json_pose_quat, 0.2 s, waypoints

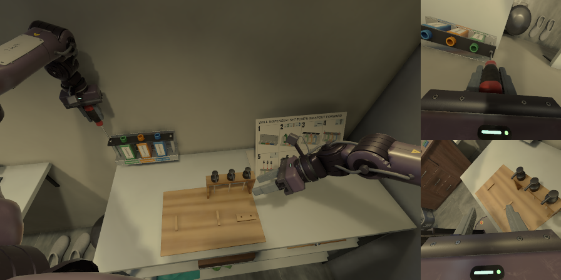R 448 -35 308, -16 73 -67, 91 -16 -38, 56. L 542 586 344, 7 3 -100, -56 83 -2, 29. Base. Head 16 47. Camera 134 24 809, 65 19 -73, 28 -96 0
{"right": {"position": [0.448, -0.035, 0.308], "rotation": [0.374, -0.743, -0.531, -0.161], "gripper": 0.056}, "left": {"position": [0.542, 0.586, 0.344], "rotation": [0.037, -0.290, 0.956, 0.003], "gripper": 0.029}, "base": [0.000, 0.000, 0.000], "head": [0.280, 0.820]}

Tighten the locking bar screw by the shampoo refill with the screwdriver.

{"right": {"position": [0.447, -0.036, 0.308]}, "left": {"position": [0.541, 0.586, 0.341], "rotation": [0.037, -0.250, 0.968, 0.005], "gripper": 0.000}}
